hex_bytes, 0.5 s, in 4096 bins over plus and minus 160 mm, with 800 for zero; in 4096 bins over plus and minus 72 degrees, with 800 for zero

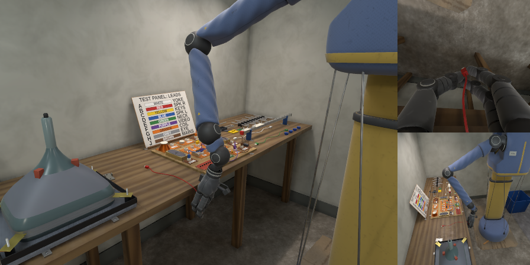R 10 611 899, -27 96 8, -54 -8 -84, 0, tips 0 -11 176, 15 15 179, -15 3 175. Base. Camera 1232, 0 29 96, 100 0 0

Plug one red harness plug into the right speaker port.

7C684C58880681079EFFA80081B8008007E77F48007F17F9800800800
